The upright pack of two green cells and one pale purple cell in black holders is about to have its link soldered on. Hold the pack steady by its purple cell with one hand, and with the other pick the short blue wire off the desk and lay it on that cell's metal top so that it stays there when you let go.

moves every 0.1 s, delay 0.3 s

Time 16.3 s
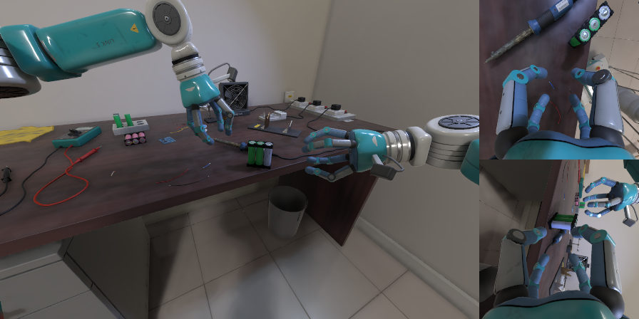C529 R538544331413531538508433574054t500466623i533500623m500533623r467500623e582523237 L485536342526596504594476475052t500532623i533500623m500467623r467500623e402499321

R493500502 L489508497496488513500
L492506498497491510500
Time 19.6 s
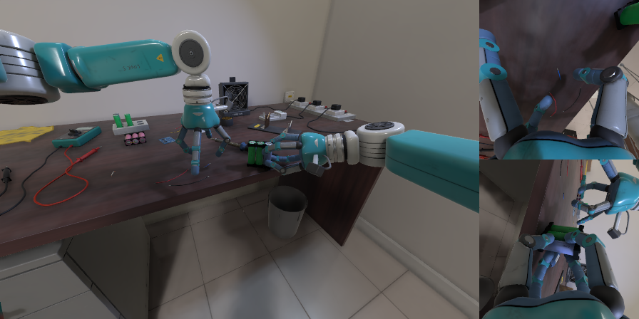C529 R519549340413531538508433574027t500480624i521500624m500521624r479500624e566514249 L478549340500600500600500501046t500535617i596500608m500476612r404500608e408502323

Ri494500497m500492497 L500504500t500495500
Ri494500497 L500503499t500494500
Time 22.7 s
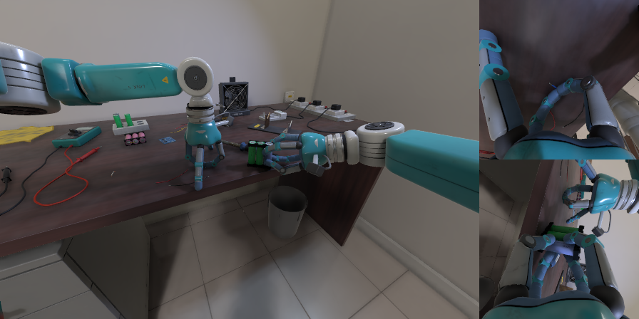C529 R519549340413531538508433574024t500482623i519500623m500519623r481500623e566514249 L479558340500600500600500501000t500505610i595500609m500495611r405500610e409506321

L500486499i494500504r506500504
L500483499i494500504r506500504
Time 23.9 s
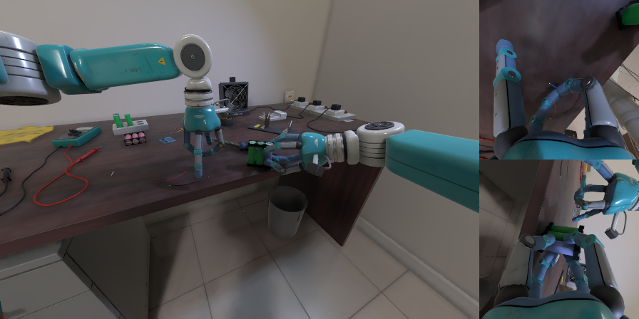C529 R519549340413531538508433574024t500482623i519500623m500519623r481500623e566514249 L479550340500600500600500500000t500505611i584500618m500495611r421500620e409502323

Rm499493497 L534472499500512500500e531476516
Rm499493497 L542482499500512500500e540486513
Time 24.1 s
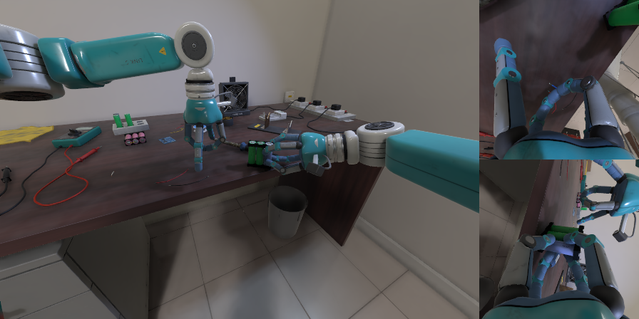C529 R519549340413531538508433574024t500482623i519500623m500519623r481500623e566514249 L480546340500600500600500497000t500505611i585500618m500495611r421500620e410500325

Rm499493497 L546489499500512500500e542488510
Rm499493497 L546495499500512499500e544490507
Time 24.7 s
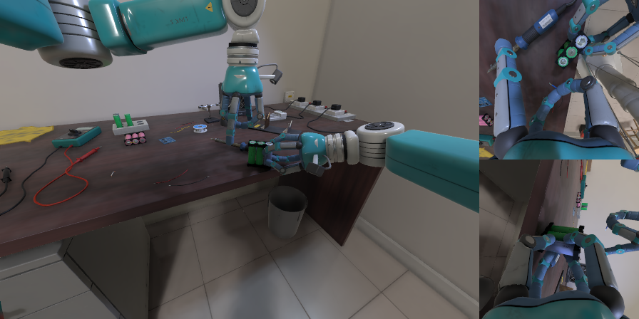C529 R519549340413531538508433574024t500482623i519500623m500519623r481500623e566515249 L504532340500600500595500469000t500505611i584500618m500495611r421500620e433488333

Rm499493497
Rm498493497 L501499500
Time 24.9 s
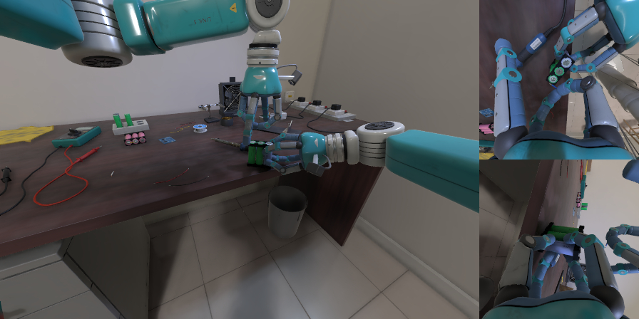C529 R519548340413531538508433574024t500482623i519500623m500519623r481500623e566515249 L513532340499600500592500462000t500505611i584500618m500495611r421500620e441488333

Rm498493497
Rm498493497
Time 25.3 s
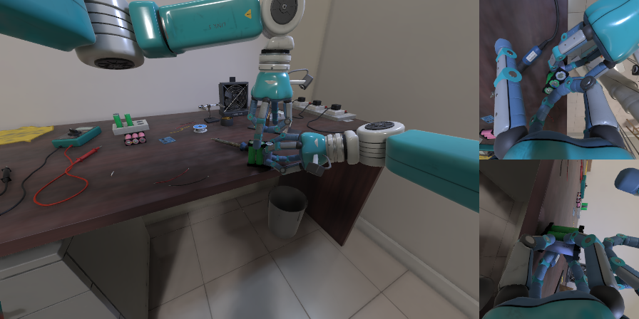C529 R519548340413531538508433574024t500482623i519500623m500519623r481500623e566515249 L517534340500600500592500460000t500505611i584500618m500495611r421500620e445489332

Rm498493497 L503514498
Rm498493497 L502512498
Rm498493497r507500497 L500509499
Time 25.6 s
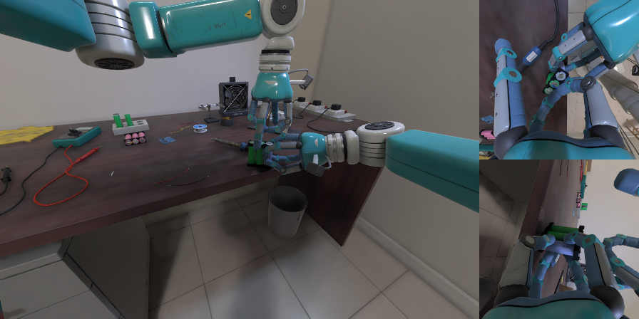C529 R519548340413531538508433574024t500482623i519500623m500519623r481500623e566514249 L517535340500600500592500460000t500505611i584500618m500495611r421500620e445489332

Rm498493497 L500507499
Rm498493498 L500504499
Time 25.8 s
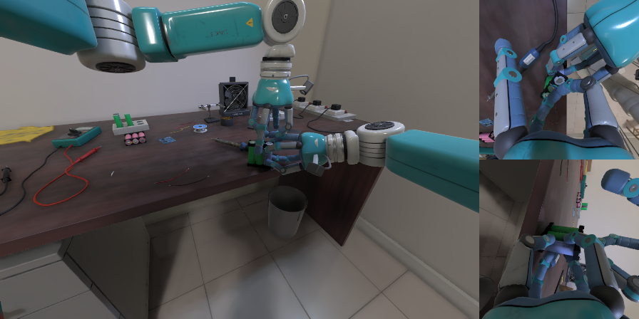C529 R519548340413531538508433574024t500482623i519500623m500519623r481500623e566515249 L518537339500600500592500460000t500505611i584500618m500495611r421500620e446490332

Rm498493498r507500498
Rm498493497
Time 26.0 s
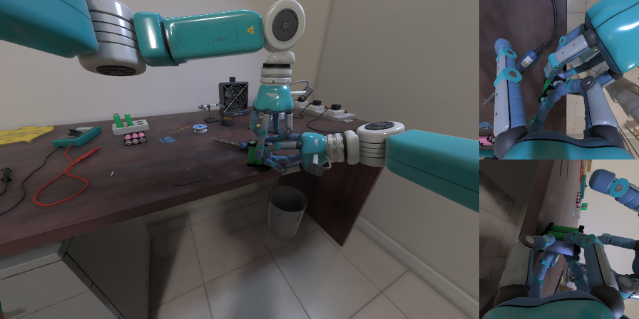C529 R519548340413531538508433574024t500482623i519500623m500519623r481500623e566515249 L518540339500600500592500460000t500505611i584500618m500495611r421500620e446492331

Rm498493497
Rm498493497r507500497
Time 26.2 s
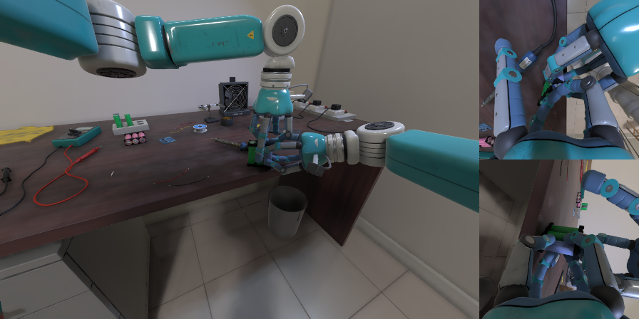C529 R519548340413531538508433574024t500482623i519500623m500519623r481500623e566515249 L518541339500600500592500460000t500505610i584500618m500495611r421500620e446492331

Rm498493497
Rm498493497 L499500500
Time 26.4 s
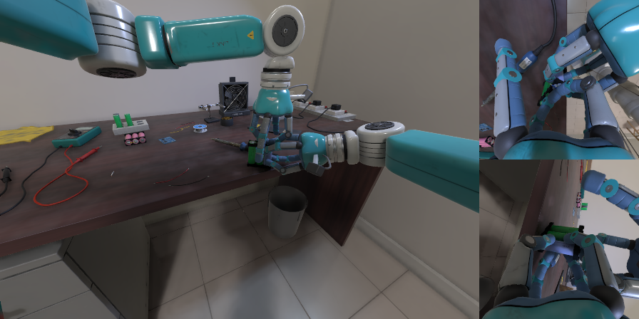C529 R519548340413531538508433574024t500482623i519500623m500519623r481500623e566515249 L518541339500600500592500460000t500505610i584500618m500495611r421500620e446492331

Rm498493497 L499501500
Rm498493497
Rm498493497
Rm498493497
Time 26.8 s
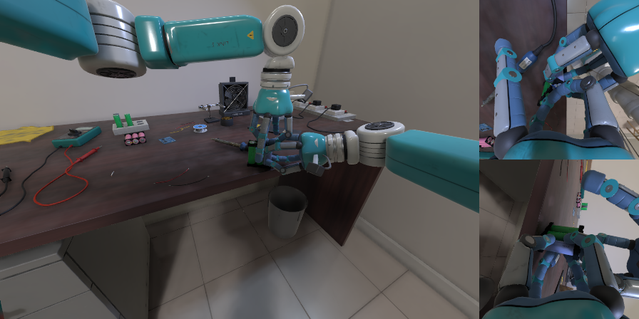C529 R519548340413531538508433574024t500482623i519500623m500519623r481500623e566515249 L518542339500600500592500460000t500505610i584500618m500495611r421500620e446492331

Rm498493497
Rm498493497
Rm498493497 L499500499
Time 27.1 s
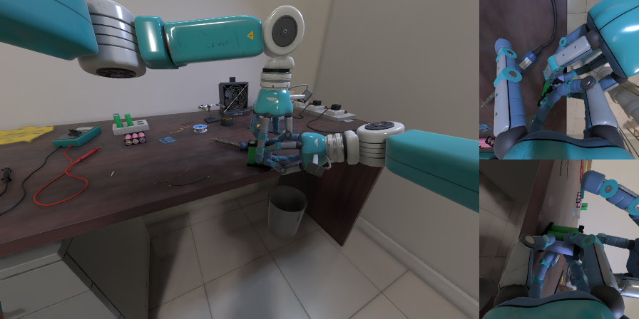C529 R519549340413531538508433574024t500482623i519500623m500519623r481500623e566514249 L518542339500600500592500460000t500505610i584500618m500495611r421500620e446492331

Rm498493497 Lt500499499i501500499m500503498
Rm498493497 Lt500500499i501500500m500501500
Rm498493497 Lt500502500m500498500
Rm498493497 Lt500503500i501500499m500497500
Rm498493497 Lt500504500m500495500
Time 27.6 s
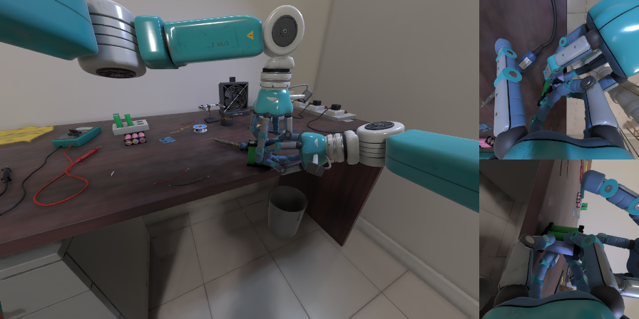C529 R519548340413531538508433574024t500482623i519500623m500519623r481500623e566514249 L518542339500600500592500460000t500505610i584500618m500495611r421500620e446492331

Rm498493497 Lt500507502i504500498m500492501r495500497
Rm498493497 Lt500508502i508500494m500492501r490500494
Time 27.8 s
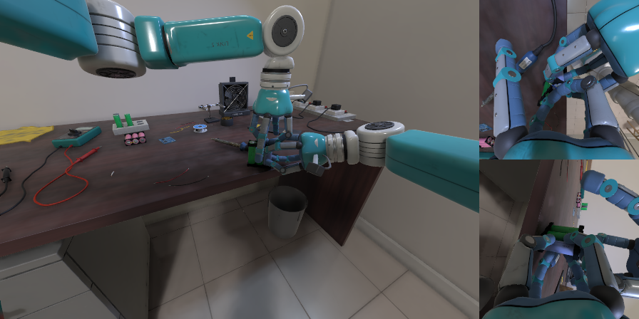C529 R519548340413531538508433574024t500482623i519500623m500519623r481500623e566515249 L518542339500600500592500460000t500506610i584500618m500495611r421500620e446492331

Rm498493497 Lt500508502i509500493r489500493
Rm498493497 Lt500507503i508500494m500496501r490500493
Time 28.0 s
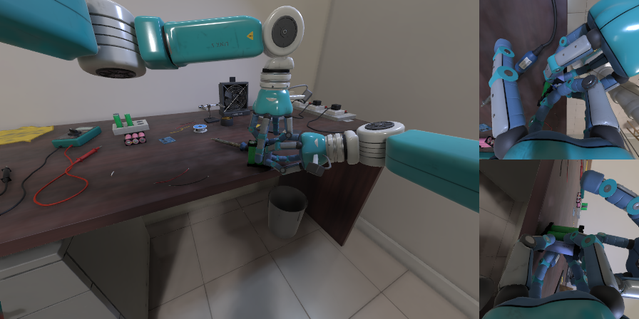C529 R519548340413531538508433574024t500482623i519500623m500519623r481500623e566515249 L518542339500600500592500460000t500507609i584500618m500493610r421500620e446492331

Rm498493497 L500499500i506500495r492500494
Rm498493497 L500497499r494500495
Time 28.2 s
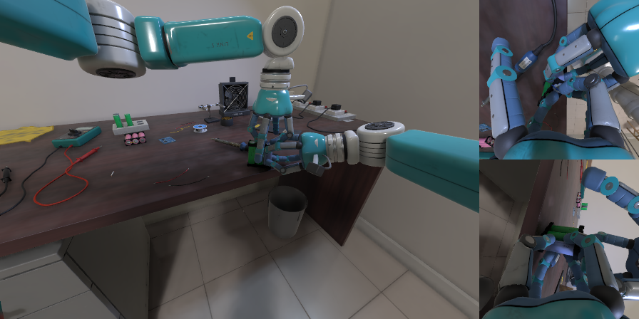C529 R519548340413531538508433574023t500482623i519500623m500519623r481500623e566515249 L518542339500600500592500460006t500509609i586500617m500490610r419500619e446492331

Rm498493497 L500495499t500503503m500499501r496500497
Rm498493497 L500491499i502500498m500500501
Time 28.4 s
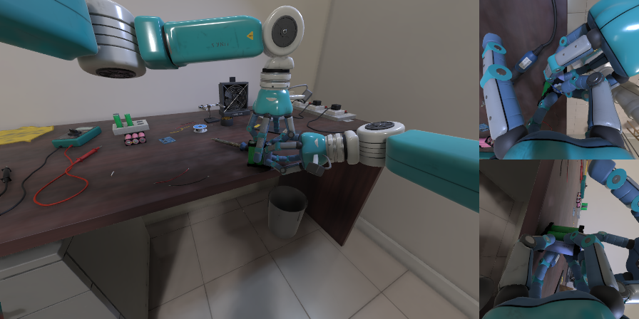C529 R519548340413531538508433574023t500482623i519500623m500519623r481500623e566515249 L518542339500600500592500460013t500513609i591500613m500487610r412500615e446492331

Rm498493497 L500485500t500499500i503500497m500501500r499500499
Rm498493497 L499479500t500497499m500502500
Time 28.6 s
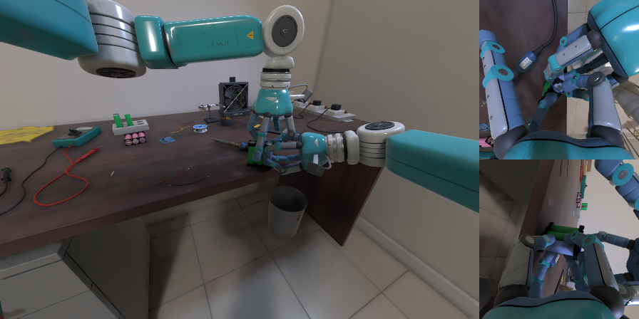C529 R519548340413531538508433574024t500482623i519500623m500519623r481500623e566515249 L518541339500600500592500460016t500515611i595500610m500485611r406500610e446492331

Rm498493497 L499474499t500496499
Rm498493497 L500475499i502500498
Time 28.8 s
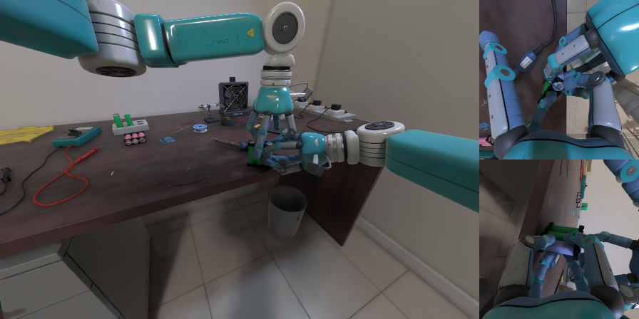C529 R519548340413531538508433574024t500482623i519500623m500519623r481500623e566515249 L518541339500600500592500460018t500517612i594500611m500485611r404500609e446491331

Rm498493497 L500479499r498500498
Rm498493497 L500485499r498500498
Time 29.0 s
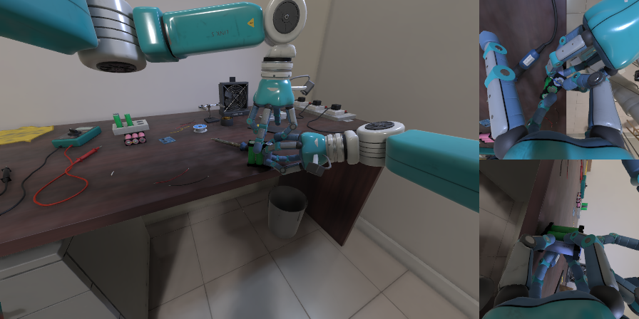C529 R519548340413531538508433574024t500482623i519500623m500519623r481500623e566515249 L518537339500600500592500460018t500516612i594500611m500486611r404500609e446489332

Rm498493497
Rm498493497 Li502500498r498500498
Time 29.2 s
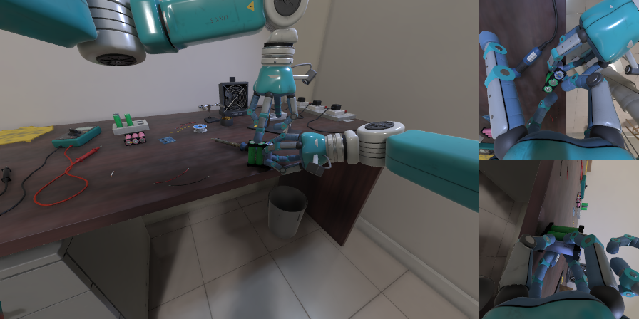C529 R519548340413531538508433574024t500482623i519500623m500519623r481500623e566515249 L518531339500600500592500460013t500514612i594500611m500487611r407500611e447487332

Rm498493497 Lr498500498
Rm498493497
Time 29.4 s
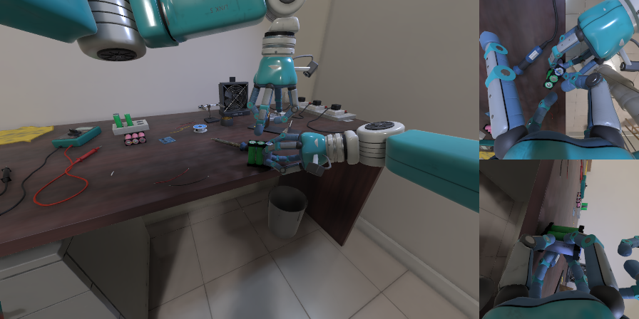C529 R519548340413531538508433574024t500482623i519500623m500519623r481500623e566515249 L518528339500600500592500460013t500513612i593500611m500487611r407500611e447485333

Rm498493497 Li502500498r498500498
Ri494500497m498493497 Lr498500498
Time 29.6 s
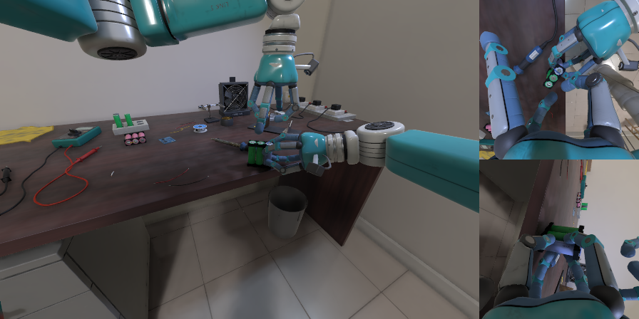C529 R519548340413531538508433574024t500482623i519500623m500519623r481500623e566515249 L518527339500600500592500460013t500513612i593500611m500487611r408500612e447485333

Rm498493497 L499499499i502500498
Rm498493497 Li504500496
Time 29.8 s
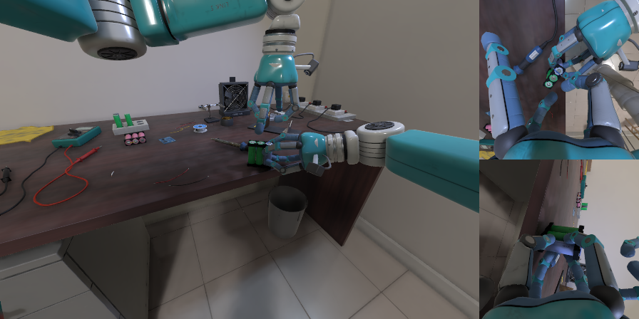C529 R519548340413531538508433574024t500482623i519500623m500519623r481500623e566515249 L518527339500600500592500460013t500513612i592500612m500487611r408500613e447485333

Rm498493498
Rm498493498 Lr496500497
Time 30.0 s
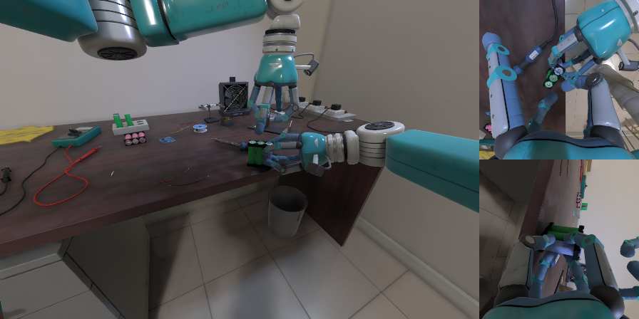C529 R519548340413531538508433574024t500482623i519500623m500519623r481500623e566515249 L518527339500600500592500460013t500513612i592500612m500487611r409500613e447485333

Rm498493498
Rm498493497 Li503500497r493500494
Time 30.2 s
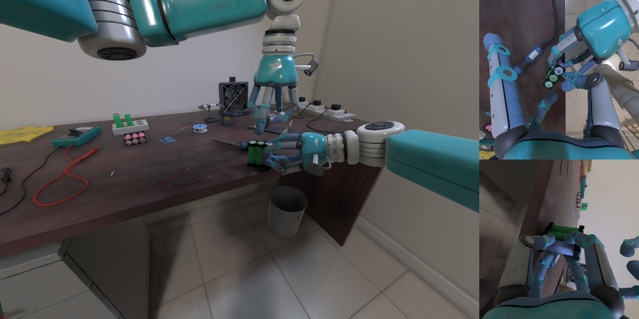C529 R519548340413531538508433574024t500482623i519500623m500519623r481500623e566515249 L518527339500600500592500460013t500513612i591500613m500487611r410500614e447485333

Rm498493497 Lt500507505i501500500m500493505r498500498
Rm498493497 Lt500525513i493500504m500475513r507500505
